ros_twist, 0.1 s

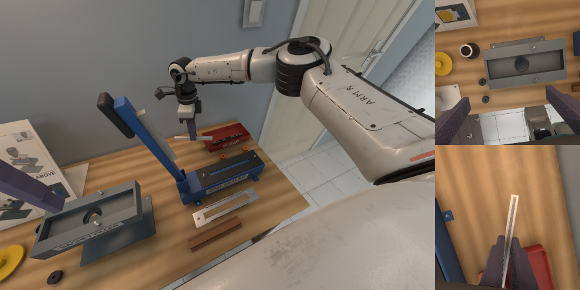R 586 -119 98, 0 0 -100, 92 -40 0, 11. L 340 250 271, 0 0 -100, 0 -100 0, 128. Base. Head -24 47. Camera 143 -32 518, 62 -28 -73, -41 -91 0

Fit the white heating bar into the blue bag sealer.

right_twist: {linear: {x: -0.048, y: -0.022, z: 0.029}, angular: {x: 0.00, y: 0.01, z: 0.13}}
right_gripper: {position: 0.000}
left_twist: {linear: {x: 0.000, y: 0.000, z: 0.000}, angular: {x: 0.00, y: 0.00, z: 0.00}}
left_gripper: {position: 0.128}
cmd_vel: {linear: {x: 0.000, y: 0.000}, angular: {z: 0.00}}
head: {pan: 0.00, tilt: 0.00}
